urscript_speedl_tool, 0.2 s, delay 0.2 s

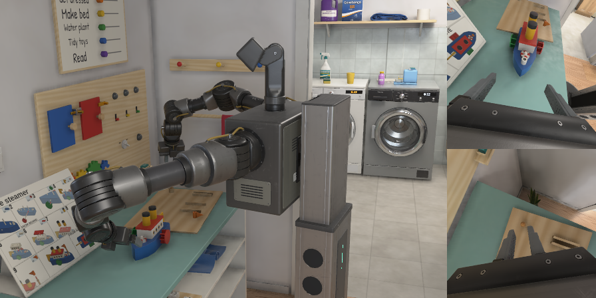R -254 642 2141, -13 91 40, 95 0 32, 26. L -334 687 1440, 19 62 77, 97 0 -24, 101. Base. Camera 792, -1 26 97, 100 2 0

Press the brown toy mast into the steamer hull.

speedl(in_tool([0.002, 0.002, 0.107, -0.02, 0.00, 0.04]), a=5) # right
rq_move(195) # right
speedl(in_tool([0.000, 0.000, 0.000, 0.00, 0.00, 0.00]), a=5) # left
rq_move(20) # left
set_base([0.000, 0.000, 0.00])
